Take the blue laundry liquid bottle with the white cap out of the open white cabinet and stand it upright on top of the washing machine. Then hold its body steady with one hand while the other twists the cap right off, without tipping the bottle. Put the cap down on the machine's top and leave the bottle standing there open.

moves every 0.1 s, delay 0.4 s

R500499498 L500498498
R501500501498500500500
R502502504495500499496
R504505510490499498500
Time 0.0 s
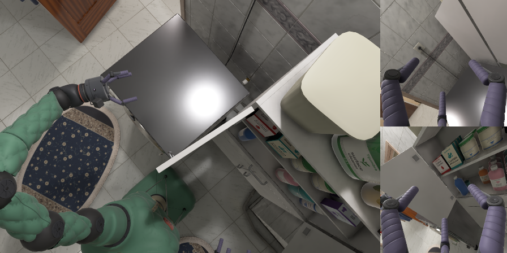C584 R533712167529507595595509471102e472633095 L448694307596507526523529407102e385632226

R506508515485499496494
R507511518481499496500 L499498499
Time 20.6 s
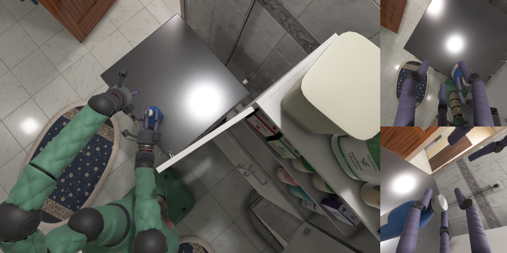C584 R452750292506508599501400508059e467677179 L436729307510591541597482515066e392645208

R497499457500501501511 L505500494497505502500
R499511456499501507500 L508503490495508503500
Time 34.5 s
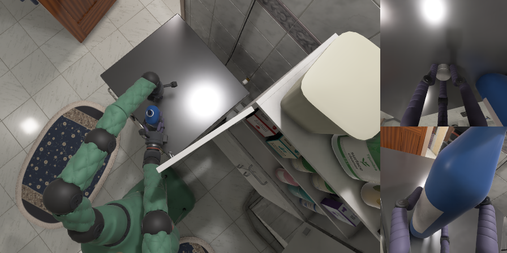C584 R456784292506521598551415515089e468698186 L455801322500600500566500425032e421695255

R499498496 L499496499
R499498489 L499490498
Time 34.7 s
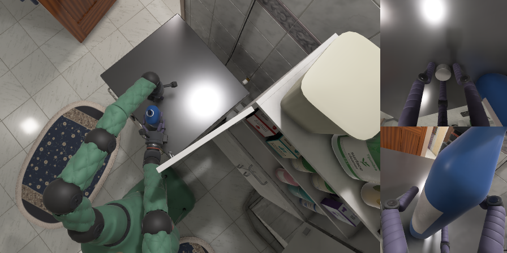C584 R456784292507520598551415514102e468698186 L455801322500600500566500425052e421695255

R499497481 L499480498
R498496471 L498467498502500499500
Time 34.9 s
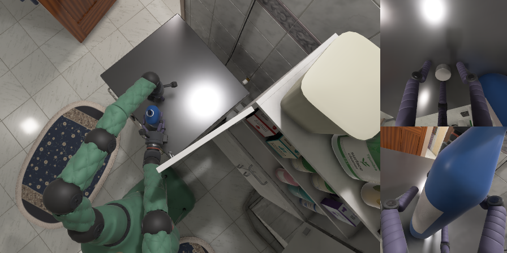C584 R456784292507520598551415514102e468699186 L455801322500600500566500425059e421695255

R498495464 L494456499504500499500
R497495459 L484449502508500497500
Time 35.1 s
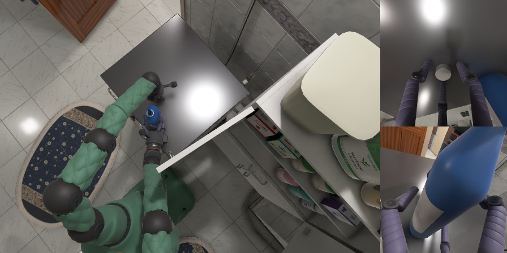C584 R455784291506520598551415514102e468698186 L455801323500600500566500425059e421695254

R497493456 L476446504512500496500
R496490452 L469446506515500494500
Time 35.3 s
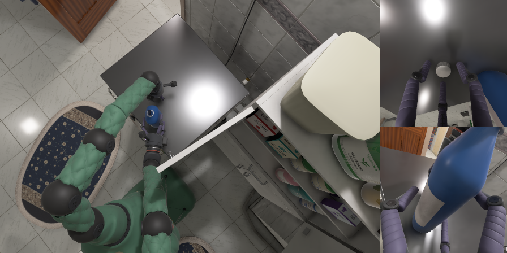C584 R455784288507520598551415514102e468697185 L455798322500600500566500425059e421693254

R496487450 L467448506516500494500
R497485452 L468452505515500495500
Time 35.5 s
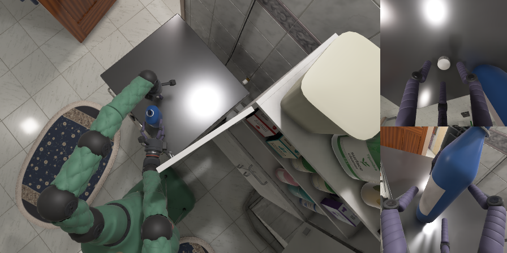C584 R455783282506521598551415515102e469695183 L454790323501600503566502425059e419689252

R498486458 L473458504513500496500
R498488467 L479468504510500497500
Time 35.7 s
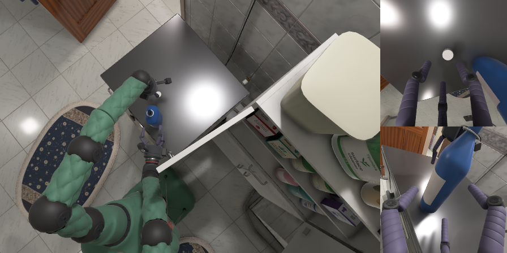C584 R454782274506521598551415515102e469692181 L449781324504599511566506425059e415681248

R499491476e499489494 L486477503507500497500e491492490
R499494487 L492487501e495498491
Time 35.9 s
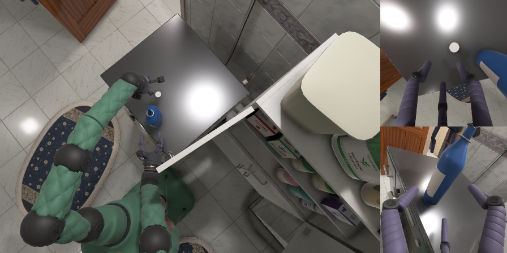C584 R454780264506521598551415515102e469687175 L442771325508597523566512426059e407672239

L496493500
L499496499501500500500
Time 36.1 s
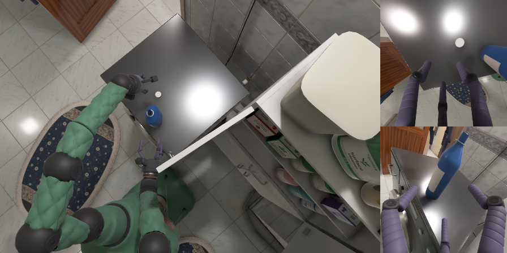C584 R453778257506521598551415515102e469684172 L438764326510595529567515427059e404668234

hold
R500498498
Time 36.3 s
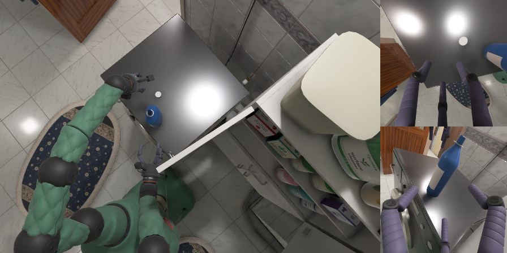C584 R453777255506521598551415515102e468682172 L436762327512594532567516427059e403667232

hold
hold
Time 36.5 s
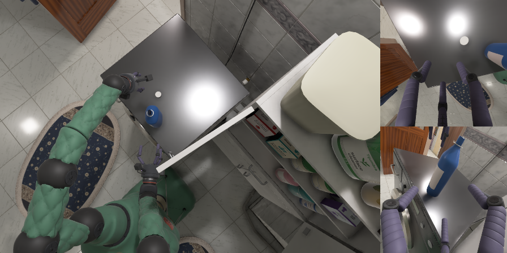C584 R453777255506521598551415514102e468682172 L436762327512594532567516427059e403668232

hold
hold
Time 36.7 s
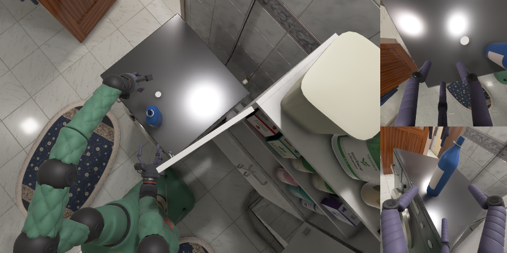C584 R453777255506520598551415514102e468682172 L436762327512594532567517427059e403668231

hold
hold
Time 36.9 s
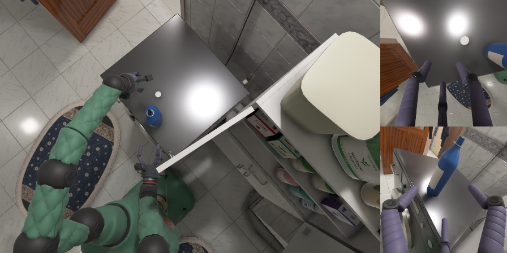C584 R453777254506520598551415514102e468682172 L436762327512594532567517427059e403668231

hold
hold
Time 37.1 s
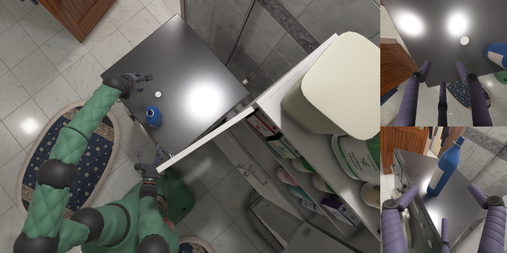C584 R453777254506520598551415514102e468682172 L436762327512594532567517427059e403668231

hold
hold
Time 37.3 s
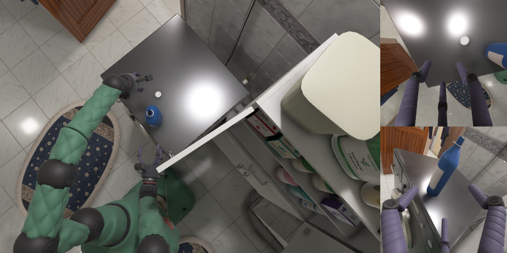C584 R453777254507520598551415514102e468682172 L436762327512594532567517427059e403668231

done
